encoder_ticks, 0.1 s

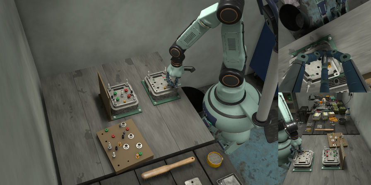R joints 39 0 144 12 30 -84, 192 -171 91, -1 1 -100, 83 56 0, 8, tips 0 -13 146, 11 6 146, -10 6 147. Torso joints 238. Base. Camera 791 885 1287, -24 -64 -73, -94 34 1
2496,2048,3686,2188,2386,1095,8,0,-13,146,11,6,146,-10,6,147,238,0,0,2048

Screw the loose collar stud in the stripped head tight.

2498,2048,3687,2193,2385,1389,0,0,3,138,-8,-4,134,9,-6,133,238,0,0,2048
